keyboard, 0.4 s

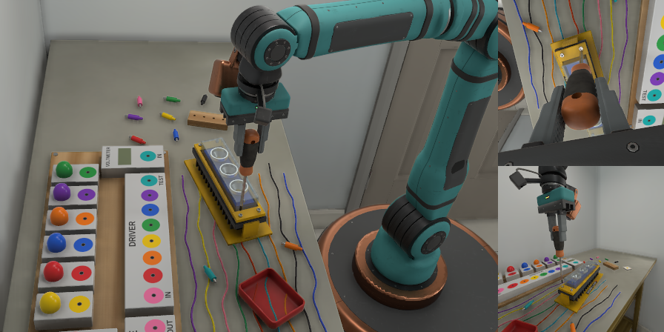R 75 734 901, 0 100 0, -95 0 -32, 30. Camera 971, 7 65 75, 99 -10 0

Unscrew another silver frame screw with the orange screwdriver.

> f10 q3 x9
